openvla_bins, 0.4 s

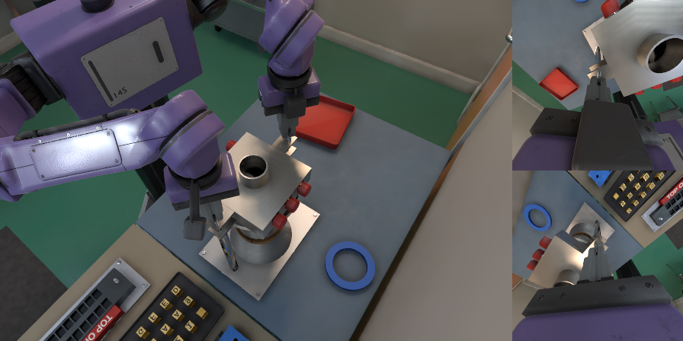R -71 68 561, 6 54 84, -97 23 -9, 4. L 60 -81 649, 5 54 84, -97 23 -9, 4. Base. Camera 823, -6 -54 -84

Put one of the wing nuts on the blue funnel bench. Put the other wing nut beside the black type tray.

98 126 128 129 132 134 0 149 105 137 128 132 134 0 128 128 128
